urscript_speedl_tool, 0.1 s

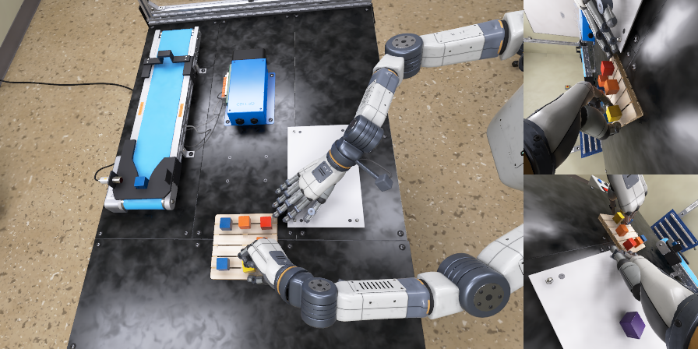R 38 759 277, -5 100 -2, -87 -5 -48, 30, tips 56 104 75, 26 141 100, 5 157 98, -17 145 98, -40 123 85. L -119 720 113, -67 73 -12, 18 1 -98, 18, tips 15 -24 125, 15 -70 126, 6 -44 74, -10 -40 66, -21 -39 59. Camera 753, -12 90 42, 99 13 0

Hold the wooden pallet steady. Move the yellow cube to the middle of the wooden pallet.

speedl(in_tool([0.000, 0.000, 0.000, 0.00, 0.00, 0.00]), a=5) # right
rq_move(179) # right
set_thumb([0.000, 0.000, 0.000]) # right
set_index([0.006, 0.008, -0.009]) # right
set_middle([-0.010, -0.008, 0.008]) # right
set_ring([0.000, 0.000, 0.000]) # right
set_little([0.000, 0.000, 0.000]) # right
speedl(in_tool([0.000, 0.000, 0.000, 0.00, 0.00, 0.00]), a=5) # left
rq_move(210) # left
set_thumb([0.000, -0.036, 0.000]) # left
set_index([0.001, 0.032, 0.000]) # left
set_middle([0.000, 0.000, 0.000]) # left
set_ring([0.000, 0.000, 0.000]) # left
set_little([0.000, 0.000, 0.000]) # left
